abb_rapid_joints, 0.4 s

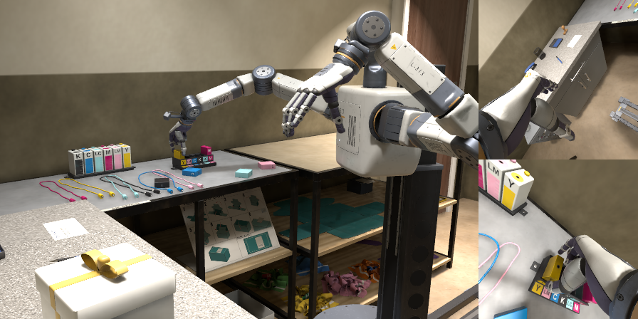R joints -63 134 37 67 81 -64 85, 650 -538 75, -4 -2 -100, 45 -89 0, 45, tips 15 5 124, 15 87 125, 7 44 72, -10 40 63, -21 39 57. L joints 98 88 -53 108 91 -97 20, 420 460 315, 0 0 -100, -100 0 0, 96, tips 15 12 123, 21 -106 124, 4 -106 125, -13 -107 122, -28 -104 102. Torso joints 577. Base. Camera 753 1340 458, -19 -96 -22, -98 19 0
T_ROB_R: MoveAbsJ [-63.2,133.5,37.5,66.8,81.4,-63.6,84.9], vmax, fine, tool0;
T_ROB_R: g_MoveTo 45.1;
T_ROB_R: Set_thumb [14.7,5.3,124.0];
T_ROB_R: Set_index [14.8,86.9,124.9];
T_ROB_R: Set_middle [6.5,43.8,72.1];
T_ROB_R: Set_ring [-9.7,39.6,62.8];
T_ROB_R: Set_little [-21.3,39.1,57.3];
T_ROB_L: MoveAbsJ [97.8,87.8,-53.3,107.9,91.2,-97.5,19.9], vmax, fine, tool0;
T_ROB_L: g_MoveTo 96.0;
T_ROB_L: Set_thumb [15.1,12.0,123.1];
T_ROB_L: Set_index [21.1,-105.7,124.2];
T_ROB_L: Set_middle [4.0,-106.2,125.3];
T_ROB_L: Set_ring [-12.5,-106.9,121.6];
T_ROB_L: Set_little [-28.1,-104.4,102.2];
Set_torso [576.6];
Set_base [0.0,0.0,0.0];

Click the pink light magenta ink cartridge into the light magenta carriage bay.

T_ROB_R: MoveAbsJ [-60.3,133.5,37.8,66.6,82.6,-66.1,82.5], vmax, fine, tool0;
T_ROB_R: g_MoveTo 44.2;
T_ROB_R: Set_thumb [14.7,5.9,124.1];
T_ROB_R: Set_index [14.8,86.7,124.9];
T_ROB_R: Set_middle [6.5,43.9,73.8];
T_ROB_R: Set_ring [-9.7,39.5,65.4];
T_ROB_R: Set_little [-21.0,39.2,58.9];
Set_base [-0.2,-0.1,0.0];
